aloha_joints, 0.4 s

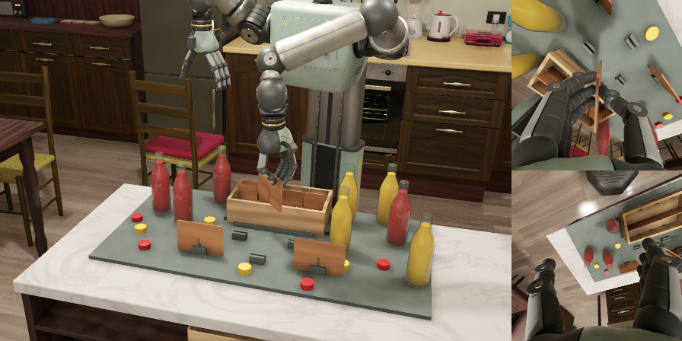R joints 145 36 -123 119 -72 39 76, 446 -191 400, 0 0 -100, 0 100 0, 126, tips 0 -75 145, 23 74 147, 0 74 147, -23 74 147. L joints 113 16 -126 84 -67 28 -59, 580 143 213, -8 5 -100, 83 -55 -9, 0, tips 0 10 144, 23 -8 146, 0 -7 146, -23 -6 147. Torso joints 851. Base. Camera 1745 788 824, -78 -48 -41, -53 85 1
[1.970, 0.285, -2.207, 1.465, -1.175, 0.482, -1.031, 0.00, 0.000, 0.010, 0.144, 0.023, -0.008, 0.146, 0.000, -0.007, 0.146, -0.023, -0.006, 0.147, 2.538, 0.628, -2.147, 2.070, -1.263, 0.682, 1.324, 1.00, 0.000, -0.075, 0.145, 0.023, 0.074, 0.147, 0.000, 0.074, 0.147, -0.023, 0.074, 0.147, 0.851, 0.000, 0.000, 0.000]

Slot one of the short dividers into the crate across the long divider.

[2.039, 0.291, -2.207, 1.659, -1.131, 0.440, -1.155, 0.00, 0.000, -0.005, 0.138, 0.023, -0.001, 0.143, 0.000, 0.001, 0.143, -0.023, 0.002, 0.143, 2.535, 0.628, -2.148, 2.072, -1.261, 0.678, 1.326, 1.00, 0.000, -0.075, 0.145, 0.023, 0.074, 0.147, 0.000, 0.074, 0.147, -0.023, 0.074, 0.147, 0.853, 0.000, 0.000, 0.000]
